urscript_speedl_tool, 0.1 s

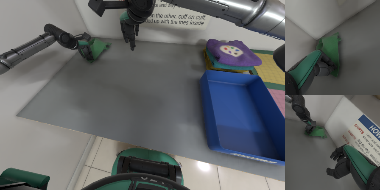R -60 215 393, -6 99 14, -40 -15 90, 36, tips 15 21 125, 21 72 126, 4 72 125, -13 73 121, -28 75 109. L -342 374 522, 0 100 1, 5 1 -100, 0, tips 12 -50 122, 20 -48 125, 1 -50 126, -13 -47 122, -28 -49 109. Base. Head 9 43. Camera 391, -3 84 54, 100 4 0

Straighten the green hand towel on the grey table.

speedl(in_tool([0.000, 0.000, 0.000, 0.00, 0.00, 0.00]), a=5) # right
rq_move(161) # right
set_thumb([0.000, 0.000, 0.000]) # right
set_index([0.000, 0.000, 0.000]) # right
set_middle([0.000, 0.000, 0.000]) # right
set_ring([0.000, 0.000, 0.000]) # right
set_little([0.000, 0.000, 0.000]) # right
speedl(in_tool([0.030, 0.101, 0.000, -0.02, -0.02, 0.05]), a=5) # left
rq_move(255) # left
set_thumb([0.007, -0.010, -0.001]) # left
set_index([0.000, 0.000, 0.000]) # left
set_middle([0.000, 0.000, 0.000]) # left
set_ring([0.000, 0.000, 0.000]) # left
set_little([0.000, 0.000, 0.000]) # left
set_base([0.000, 0.000, 0.00])
set_head([0.00, 0.00])
